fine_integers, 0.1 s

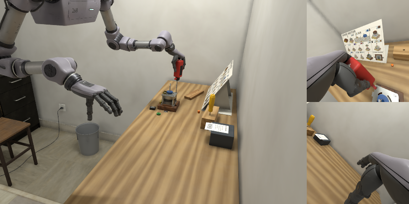R 323 -291 287, 35 -8 -93, 93 13 34, 96, tips 15 -12 123, 26 105 124, 5 106 125, -16 106 122, -40 102 103. L 419 484 257, 2 -4 -100, -70 -72 1, 33, tips 28 -18 123, 22 -68 125, 5 -63 123, -12 -43 56, -28 -40 51. Base. Camera 698 -911 658, -27 87 -41, 95 31 3
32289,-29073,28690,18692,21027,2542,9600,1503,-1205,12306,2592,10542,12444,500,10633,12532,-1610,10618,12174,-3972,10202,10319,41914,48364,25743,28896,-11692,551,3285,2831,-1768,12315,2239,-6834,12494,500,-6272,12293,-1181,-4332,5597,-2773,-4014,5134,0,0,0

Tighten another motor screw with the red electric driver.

32255,-29121,28693,18692,21028,2535,9600,1499,-1201,12307,2592,10539,12445,500,10631,12533,-1610,10615,12175,-3972,10200,10320,41674,48288,25167,28869,-11754,518,1785,2325,-7956,8836,1968,-3794,11114,500,-4081,11117,-1166,-4281,5594,-2741,-3976,5159,7,22,-2
